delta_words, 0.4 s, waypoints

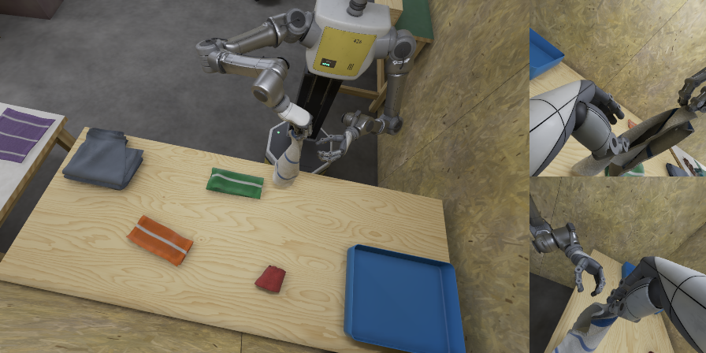R 188 753 534, 17 98 -3, 91 -17 -39, 0, tips 17 44 135, 26 55 136, 6 56 135, -11 51 131. L 297 870 544, -98 18 -5, -5 0 100, 32, tips 15 -26 133, 25 -75 136, 6 -74 135, -11 -75 131. Base. Camera 1150, 7 90 42, 100 -8 0

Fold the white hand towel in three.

R right 0 tipaway 0t506544473i491472485m499487493r500500501 L left 13 down 7 away 6 ccw 1 close 1t500500500i500500500r500501500 B500500500
